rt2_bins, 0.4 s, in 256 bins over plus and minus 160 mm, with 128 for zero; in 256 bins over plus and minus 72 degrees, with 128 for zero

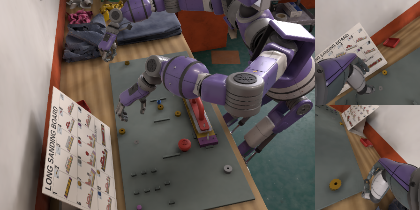R 639 -359 36, 4 4 -100, 71 70 5, 6, tips 18 31 107, 18 60 108, 6 44 66, -10 41 58. L 573 171 160, 0 0 -100, -100 0 0, 45, tips 15 -17 125, 21 -77 125, 4 -77 125, -13 -77 122. Base. Camera 580 927 915, -9 -71 -70, -98 19 -7

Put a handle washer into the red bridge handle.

0 128 128 129 128 128 128 255 128 128 128 128 128 128 128 128 128 128 128 128 128 128 128 128 128 128 133 128 128 128 128 128 128 128 128 128 128 128 128 127 129 128
